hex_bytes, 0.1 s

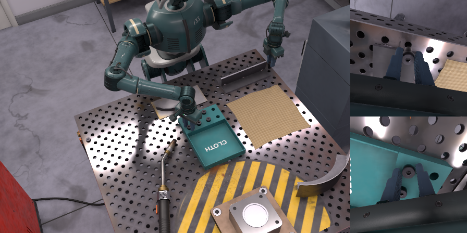R -48 1423 1055, -1 100 0, -81 -1 59, 26. L 363 1414 1414, -1 100 -1, 40 0 -92, 21. Base. Camera 2322, -6 79 61, 100 8 0

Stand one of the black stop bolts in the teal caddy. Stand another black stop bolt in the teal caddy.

800800800800800800B1479A82572F800800800DD8800800800
